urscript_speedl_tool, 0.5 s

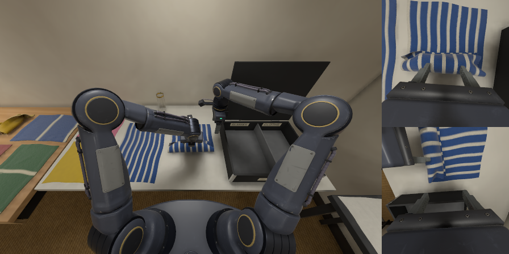R 135 516 466, 0 100 0, 0 0 100, 85. L 3 602 412, 0 94 35, 100 0 0, 75. Base. Head 0 49. Camera 687, 0 75 66, 100 0 0

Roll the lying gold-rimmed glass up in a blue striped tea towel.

speedl(in_tool([0.000, 0.000, 0.000, 0.00, 0.00, 0.00]), a=5) # right
rq_move(58) # right
speedl(in_tool([-0.103, 0.000, 0.034, 0.00, 0.00, 0.00]), a=5) # left
rq_move(82) # left
set_base([0.000, 0.000, 0.000])
set_head([0.00, 0.00])
